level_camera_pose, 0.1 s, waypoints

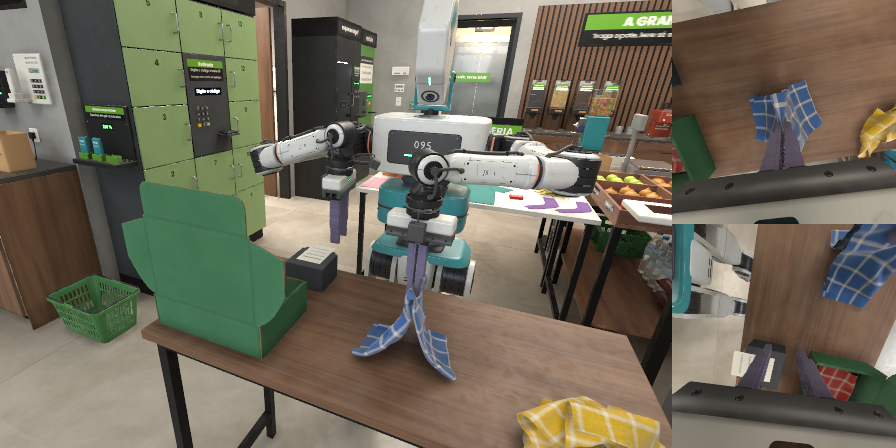R 15 375 882, 0 100 0, -33 0 -94, 45. L 173 402 662, -1 100 -3, 90 0 -43, 3. Base. Camera 558, 1 36 93, 100 -2 0
R504594470500600500467500406045 L543601416499600497590500457003 B500500500

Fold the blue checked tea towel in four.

L543597415499600497590500456003
